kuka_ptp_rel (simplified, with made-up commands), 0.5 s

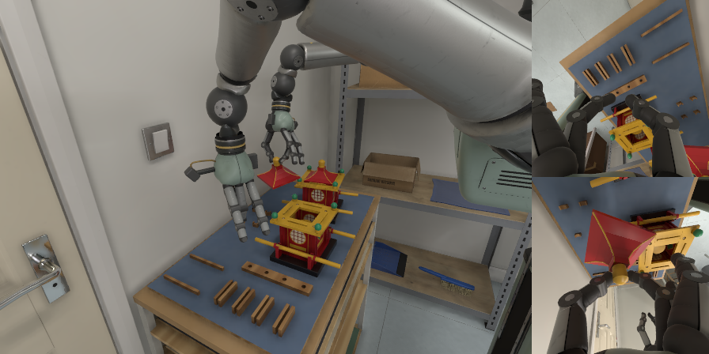R joints 108 25 -104 84 -69 29 -22, 590 -57 272, -5 33 -94, -100 6 7, 16, tips 0 -18 144, 23 78 145, 0 16 146, -23 78 145. L joints 127 40 -129 108 -69 22 -63, 519 257 250, 0 1 -100, 82 -57 0, 13, tips 0 16 145, 23 -102 129, 0 -15 147, -23 -102 129. Torso joints 790. Base. Camera 188 670 556, 48 -79 -39, -86 -51 -5

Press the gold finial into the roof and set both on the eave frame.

R: PTP_REL {A1 -2.25, A2 -1.09, A3 4.31, A4 12.07, A5 3.39, A6 3.50, A7 -9.63}
R: GRIP(1.4)
L: PTP_REL {A1 -0.02, A2 -0.06, A3 0.02, A4 -0.04, A5 0.00, A6 0.02, A7 0.02}
L: GRIP(13.7)
